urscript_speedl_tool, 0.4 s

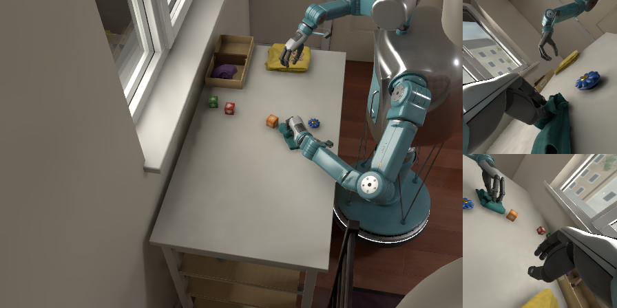R 176 1309 1584, -15 98 -10, -81 -18 -56, 26, tips 15 26 124, 21 67 125, 4 68 126. L 159 1387 1275, -21 81 55, 29 58 -76, 2, tips 13 -34 124, 22 -51 126, 3 -51 127. Base. Camera 1423, -4 77 64, 100 6 0

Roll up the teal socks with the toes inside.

speedl(in_tool([0.000, 0.000, 0.000, 0.00, 0.00, 0.00]), a=5) # right
rq_move(185) # right
set_thumb([0.000, 0.000, 0.000]) # right
set_index([0.000, 0.000, 0.000]) # right
set_middle([0.000, 0.000, 0.000]) # right
speedl(in_tool([0.001, 0.010, -0.016, -0.23, 0.01, 0.01]), a=5) # left
rq_move(90) # left
set_thumb([-0.008, 0.154, 0.038]) # left
set_index([0.006, -0.140, 0.027]) # left
set_middle([-0.003, -0.115, 0.014]) # left
set_base([0.000, 0.000, 0.000])
